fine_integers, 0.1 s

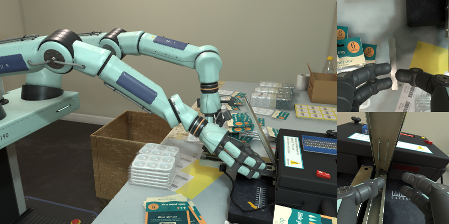R 991 -93 99, 89 -9 -44, -3 -99 14, 34, tips 0 -29 176, 15 28 178, -15 28 178. L 833 100 68, 11 0 -99, -1 -100 0, 5, tips 0 16 159, 15 -12 160, -15 -12 160. Camera 1000 -872 512, -31 89 -33, 95 32 0
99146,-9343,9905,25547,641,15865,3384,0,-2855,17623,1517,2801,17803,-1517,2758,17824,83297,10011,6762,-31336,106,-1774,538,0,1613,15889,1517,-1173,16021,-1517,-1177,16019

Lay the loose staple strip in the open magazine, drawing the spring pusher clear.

96934,-9407,9272,25589,747,15703,3437,0,-2949,17707,1517,2827,17814,-1517,2710,17800,83363,10007,6732,-31332,103,-1773,0,0,1303,15679,1517,-868,15854,-1517,-920,15921
